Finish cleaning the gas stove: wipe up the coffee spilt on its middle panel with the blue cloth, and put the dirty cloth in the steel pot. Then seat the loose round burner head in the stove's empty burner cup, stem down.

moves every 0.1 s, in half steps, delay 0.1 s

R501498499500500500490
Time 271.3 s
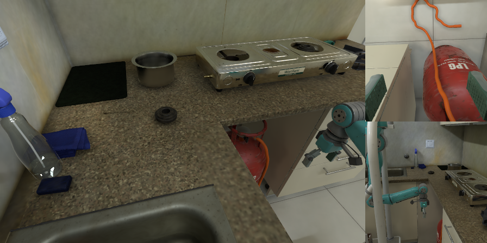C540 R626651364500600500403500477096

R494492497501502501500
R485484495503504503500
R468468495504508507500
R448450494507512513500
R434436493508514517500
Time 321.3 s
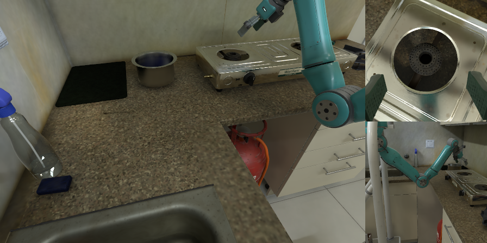C540 R561555446460581543573500568096

hold
hold
hold
hold
hold
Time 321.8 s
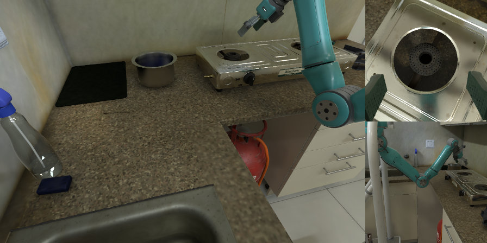C540 R561555446460581543573500568096

done
